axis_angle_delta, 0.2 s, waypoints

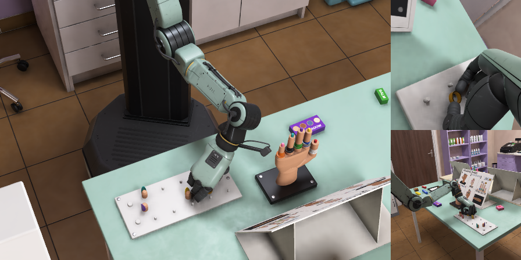R 586 281 9, -8 -15 -99, 87 -50 0, 9, tips 23 35 129, 24 75 130, 8 52 90, -13 48 80. Base. Camera 1562 367 1562, -60 -8 -79, -14 99 1

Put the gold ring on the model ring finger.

position: 0.0 0.0 -0.1; rotation: -0.09 0.97 0.24 0.2; gripper: 0.6; thumb: 0.0 0.3 0.0; index: 0.0 -0.1 0.1; middle: 0.0 0.0 0.0; ring: 0.0 0.0 0.0
base: 0.0 0.0 0.0
